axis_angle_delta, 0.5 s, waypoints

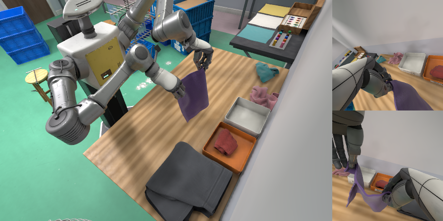R 616 -5 1066, 12 36 -92, 99 -14 7, 0, tips 18 45 133, 25 59 135, 7 60 134, -11 55 131. L 648 126 1122, -1 -1 -100, -56 -83 1, 0, tips 18 -46 133, 26 -61 136, 6 -58 134, -11 -55 132. Base. Camera 917 -448 1601, -41 47 -78, 80 59 -7

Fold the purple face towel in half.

right position: 0.0 -1.0 1.0; rotation: -0.63 -0.13 0.77 9.7; gripper: 0.0; thumb: 0.1 1.3 -0.5; index: -0.3 -0.9 -0.3; middle: 0.0 -0.3 -0.2; ring: 0.0 0.0 0.0
left position: -0.9 0.4 -1.1; rotation: 0.14 -0.14 -0.98 19.5; thumb: 0.1 -1.3 -0.5; index: -0.3 1.1 -0.4; middle: 0.0 0.3 -0.1; ring: 0.0 0.1 0.0
base: 0.0 0.0 0.0
